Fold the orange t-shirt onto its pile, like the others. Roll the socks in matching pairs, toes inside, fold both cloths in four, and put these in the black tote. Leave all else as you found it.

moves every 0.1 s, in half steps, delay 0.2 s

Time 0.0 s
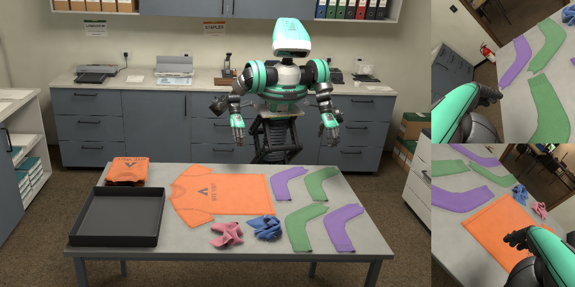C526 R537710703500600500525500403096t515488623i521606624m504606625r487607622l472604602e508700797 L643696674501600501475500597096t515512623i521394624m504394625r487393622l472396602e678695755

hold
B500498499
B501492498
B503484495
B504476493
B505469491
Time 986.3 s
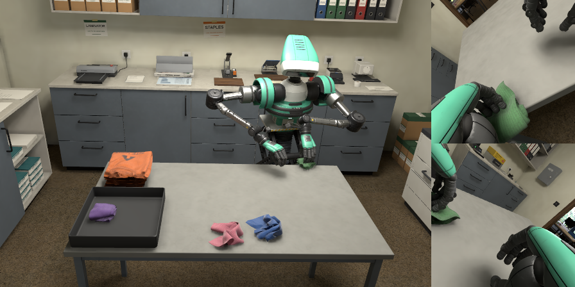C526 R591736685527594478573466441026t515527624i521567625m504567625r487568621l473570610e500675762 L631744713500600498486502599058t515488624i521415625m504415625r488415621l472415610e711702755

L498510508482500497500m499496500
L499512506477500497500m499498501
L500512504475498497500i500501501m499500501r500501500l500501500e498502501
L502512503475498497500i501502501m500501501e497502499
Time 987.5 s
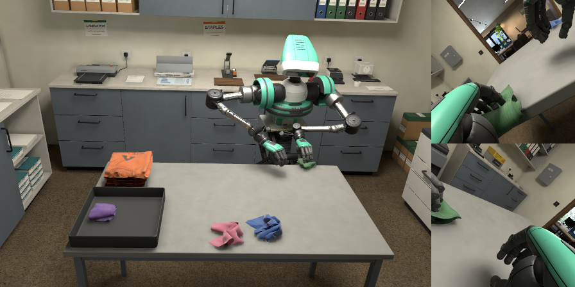C526 R591736685527594478573466441026t515527624i521567625m504567625r487568621l473570610e500675762 L631749714508586450487551585066t515493624i521412625m504411626r487412622l473412610e708706755

L501504494486500499500t500497500i500505500m500505500r500505500l500504500
L501504494483500499500i500505500m500505500r500505500
L501506494483500499500t500496500i500505500m500505500r500505500l500505500e490500495
L501506494482500497500t500497500i500505500m500505500r500505500e490506499
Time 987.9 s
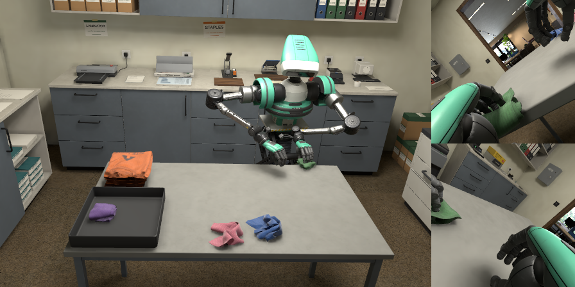C526 R591736685526594478573466441026t515527624i521567625m504567625r487568621l473570610e500675762 L631750713509580441488560579057t515488624i521416625m504416625r487416622l473416609e707707755

L501504494480500498500t500496500i500505500m500505500r500505500l500504500e495520510
L501504494479500496500i500505500m500505500r500505500e497530518
L501506494477500497500t500496500i500505500m500505500r500505500l500504500e497534523
L500506496475502497500i500505500m500505500e496534524
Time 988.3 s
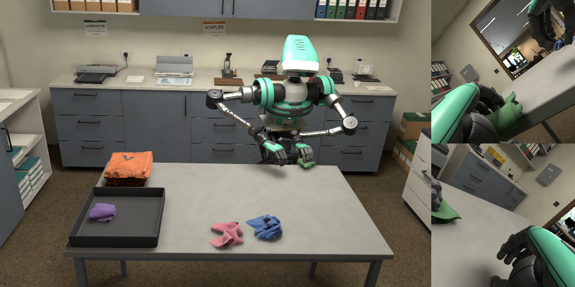C526 R591736685526594478573466441026t515527624i521567625m504567625r487568621l473570610e500675762 L631750711511571430490571570048t515484624i521421625m504421625r488421622l472421609e705709756

L501506497480502498500t500495499i500503500m500501500r500505500l500503500
L502504499490500499500t501487497i500507499m500503499r500505500l500503500
Lt500499500i500501500m500501500r500503500l500501500
Lt500494499i500505499m500503500r500504499l500503500
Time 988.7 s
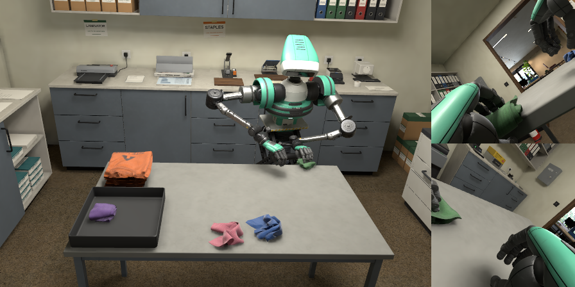C526 R591736685526594478573466441026t515527624i521567625m504567625r487568621l473570610e500675762 L632750710512558419492582557038t515478624i521425625m504425625r487426622l472425609e704715760

Lt499506502i500500501m500502501r500499499l500498500
hold
hold
hold
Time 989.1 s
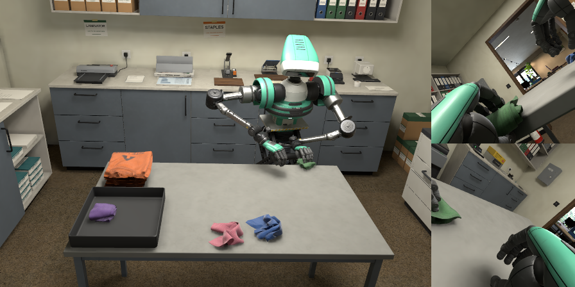C526 R591736685526594478573466441026t515527624i521567625m504567625r487568621l473570610e500675762 L632750710513557419492582556034t515475624i521426626m504426625r487427621l472426609e704715760

Li499502499m500502500
hold
Li499502499r500501500
Lm500502500
Lt500498500i500502500m500503500l500501500
Lt500497499i500501500m500501499r500506500l500505500e505508509
L500500500t501492498i500503499m500502499
L501498502498500501500t500497500i500503500m500504500r500502500l500502500e506512513
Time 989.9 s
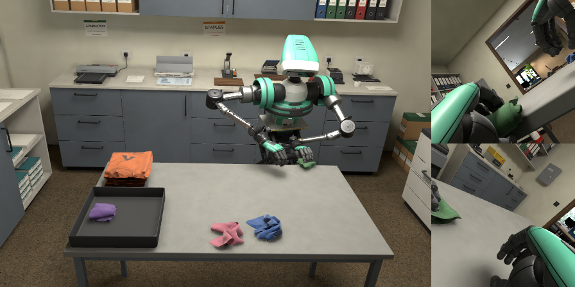C526 R591736685527594478573466441026t515527624i521567625m504567625r487568621l473570610e500675762 L631750710513557419492582556036t515478625i520426625m504427626r487426621l472425609e704715760

L500496500t500498500i500504500r500504500l500503500e507514515
L498498501t500499500m500504500r500505500l500503500e507514515
L499498503498502501500t500498500i500505500m500505500e506512513
L501498502i500505500m500505500e506508510
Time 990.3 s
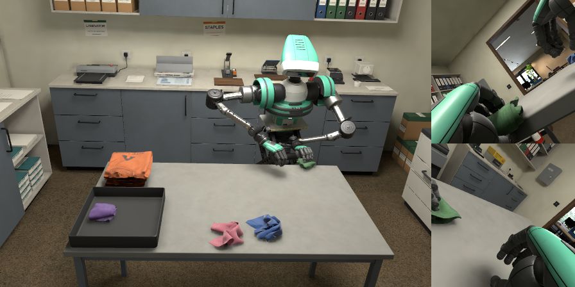C526 R591736685526594478573466441026t515527624i521567625m504567625r487568621l473570610e500675762 L631749710513557419492582556029t515473624i521429625m504429625r487430622l472430609e705718763

Li500505500
Lt500492498i500506499m500503499r500505500l500504500
Lt501481494i500511497m500506498r500506500
Lt502479493i500512496m500507497l501504500
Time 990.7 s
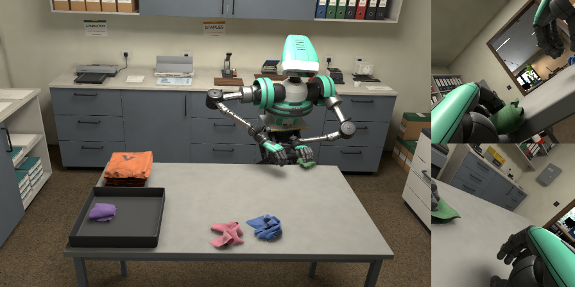C526 R591736685527594478573466441026t515527624i521567625m504567625r487568621l473570610e500675762 L632749710513556418492583555024t515471624i521432626m504432626r487433622l472432609e706719764

Lt502485495i500510497m500506498
Lt502480492i499514495m501508497r501507498
Lt503479491i499515495m501509497
Lt503479491
Li500516495l500501500
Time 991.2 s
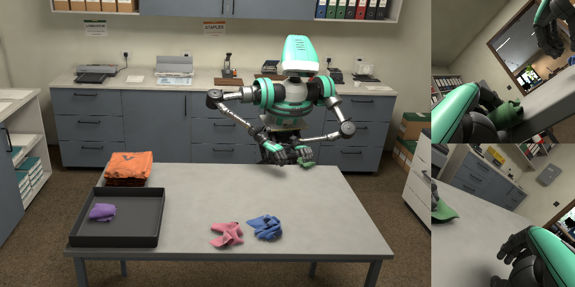C526 R591736685526594478573466441026t515527624i521567625m504567625r487568621l473570610e500675762 L632749710513556418492583555014t516463622i521434625m504433625r487435623l473436609e706719764

hold
Lt502480491m500509497
Ll500501500
hold
Lt502479491
hold
Lm500510497
L498498501504500502500i499517495
R500498500 L498490501508500502500e508504509
R498494501 L502482499514502503500l500501500e515506517
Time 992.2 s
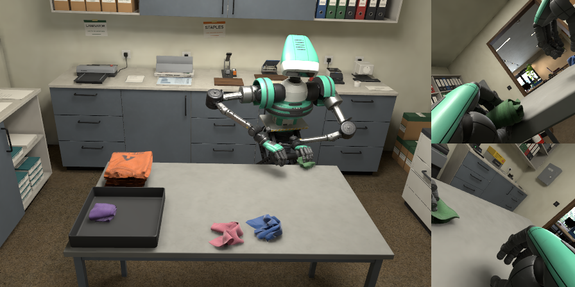C526 R591736685526594478573466441026t515527624i521567625m504567625r487568621l473570610e500675762 L632749710513556418492583555012t516461621i522434625m504434625r487436622l473437609e706719764

R497490502 L502472496517502504500e517500513
R496486500 L503464493518500503500t502479491i499517495r500505498
R494484501 L502460492519500505500m500509497l500501500
R490476504 L501456490519500505500t502478490i499517494
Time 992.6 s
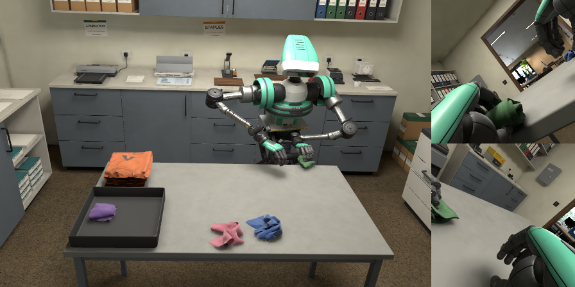C526 R591735685526594478573466441026t515527624i521567625m504567625r487568621l473570610e500674763 L632745709512563423491577563011t516461622i521434625m504435625r487437622l473438609e708720766

R486468504 L501448490517498504500i499517494m501509497
R482456504 L501442490515496502500m501509497e498482482
R480448505 L502440487515496502500i499517494e495478477
R482448504 L502440485515496502500t502477490l500501500
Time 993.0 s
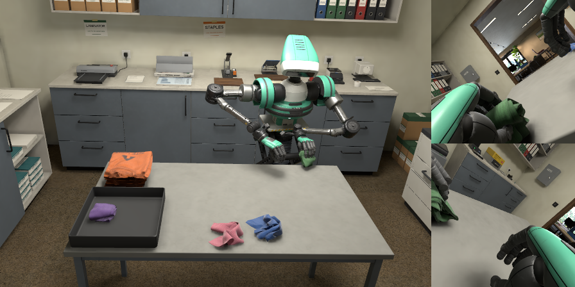C526 R588729686526594478573466441026t515527624i521567625m504567625r487568621l473570610e500663765 L632735707510575434488566574011t516462622i521435625m504436625r487438621l472439609e710716763

R486450504 L502444485517496504500m500509497
R490456504 L506448482511496503500
R497462502500498500500 L511452484506494501500t503476489i499517494
R500466500 L517456482503492501500e498482485
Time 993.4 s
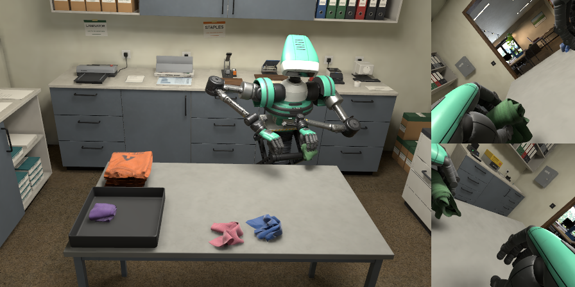C526 R585718686527594478573466441026t515527624i521567625m504567625r487568621l473570610e500656770 L633723704510582444485557581011t516462622i521435625m504437625r487439621l472440609e708713759

R501468497 L526458482503492501500e504480488
R501468497500498500500 L534460479503492501500e513480494
R500468500 L543460478501492502500
R502470499 L552460478500490500500
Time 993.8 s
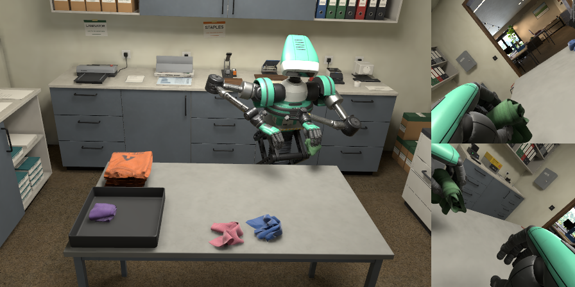C526 R585712686527594478574466442026t515527624i521567625m504567625r487568621l473570610e500655772 L636715701513584447481555581011t516462622i520436625m504437625r487439621l472440609e708710757

R502472499 L559462478502490499500
R502474499500498500500 L565464476503490501500
R502474496 L570466473503492501500e541478517
R504478495502498499500 L577468472501492502500e546476521
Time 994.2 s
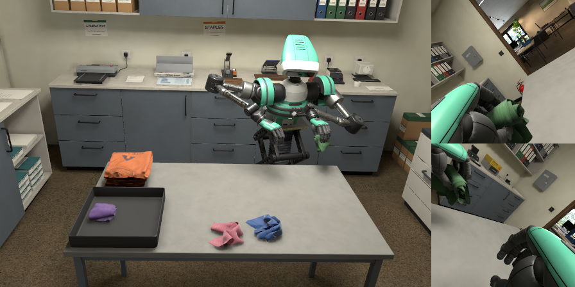C526 R585705686527594479574466443026t515527624i521567625m504567625r487568621l473570610e500655772 L647707696516585449475553581011t516462622i520436625m504437625r487439621l472440609e713706758

R505480497502498499500 L584470472501492502500
R505482497500498500500 L588472472503492501500
R506482494 L592472470502490499500
R506488494 L580478474500492500500i500517494
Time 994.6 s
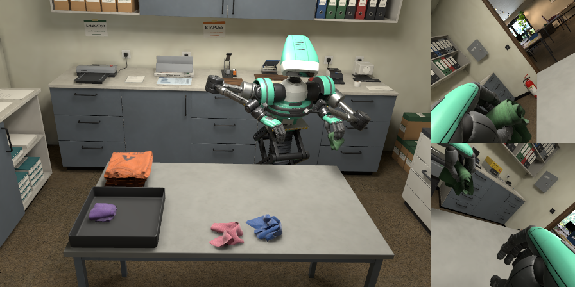C526 R585701685528594480575466444026t515527624i521567625m504567625r487568621l473570610e500656772 L663700690518586452470552580011t516463622i520436625m504437625r487439621l472440609e722702763

R504494495500498500500 L561486481500494500500
L534492491
L511498495t503475489
R500498500
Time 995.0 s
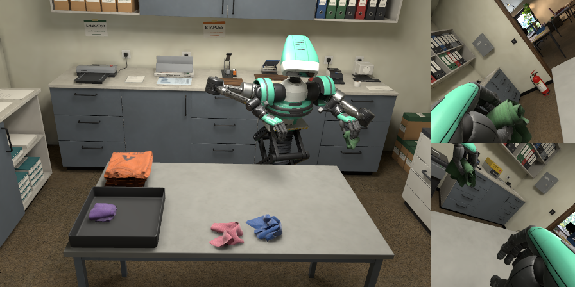C526 R587698684528594480576466445026t515527624i521567625m504567625r487568621l473570610e500658770 L681695684521586454465551579011t515463622i521436625m504437625r487439621l472440609e730699769

hold
Lm501509496
Ll500501500
L500498500501500502500
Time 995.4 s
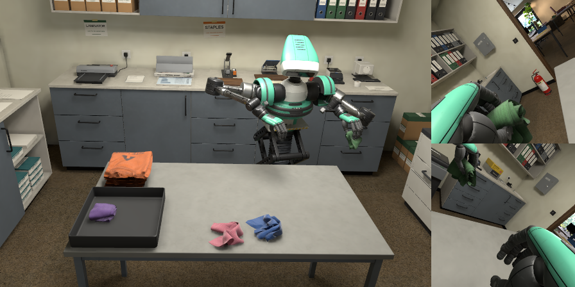C526 R587698684528594480576466445026t515527624i521567625m504567625r487568621l473570610e500658770 L682695684521586454465551579011t515463622i521436625m504437625r487439621l472440609e730699769

Li499517494m500509497
hold
hold
hold
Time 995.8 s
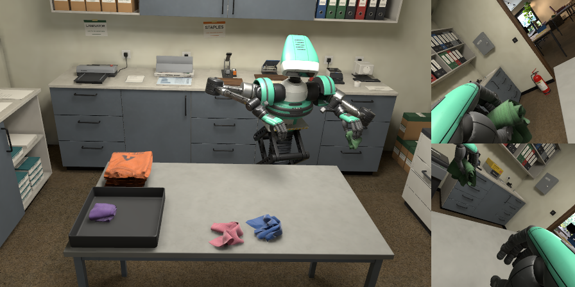C526 R587698684528594480576466445026t515527624i521567625m504567625r487568621l473570610e500658770 L682695684520587454465550579011t515463623i522436625m504437625r487439621l472441609e730699769

hold
B501499500
B501496499
B502491497
B502486495
B503481493
B504476492
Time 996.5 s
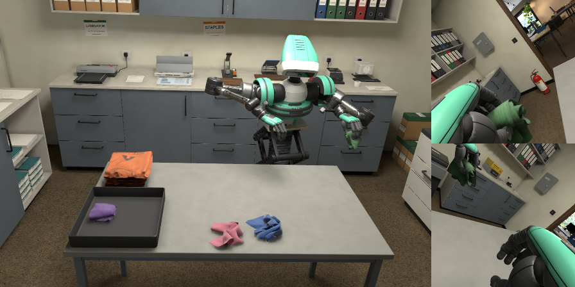C526 R584698683527594480576466444026t515527624i521567625m504567625r487568621l473570610e496658769 L679695683519587454466550579011t515463623i522436625m504437625r487439621l472441609e726699767

B505471491
B505467489
B506463487
B507459486
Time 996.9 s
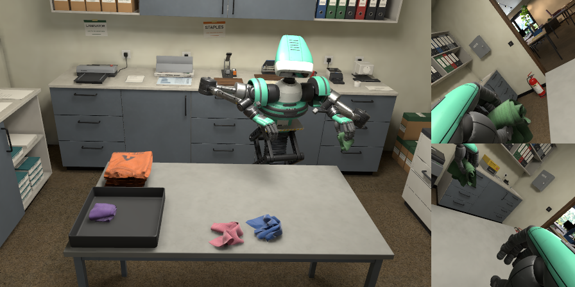C526 R573698680527594479575466443026t515527624i521567625m504567625r487568621l473570610e488658768 L668695678519587453467550580011t515463623i522436625m504437625r487439621l472441609e718699762

B507454485
B507450483
B508447482
L497498502 B509445481
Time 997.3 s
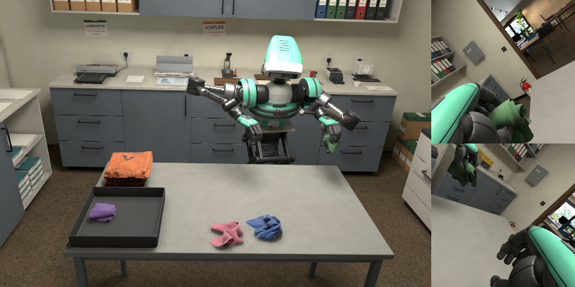C526 R551698676526594478572466440026t515527624i521567625m504567625r487568621l473570610e470658767 L646695669517587453471550581011t516463623i522436625m504437625r487439621l472441609e699699751

B509441480
B509438479
B509436479
B510434478
